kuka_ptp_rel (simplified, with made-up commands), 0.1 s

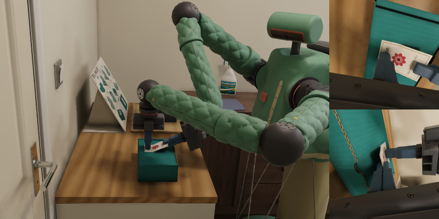R joints 125 -8 -126 115 -125 88 -129, 682 182 87, 91 -18 -37, 37 -7 93, 0. L joints 94 45 -89 108 93 -93 -38, 750 172 78, 0 0 -100, -98 19 0, 0. Torso joints 539. Camera 1033 1337 647, -27 -90 -33, -96 27 4

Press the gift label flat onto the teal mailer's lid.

R: GRIP(0.0)
L: PTP_REL {A1 -0.10, A2 -0.02, A3 -0.03, A4 -0.08, A5 -0.08, A6 0.07, A7 -0.06}
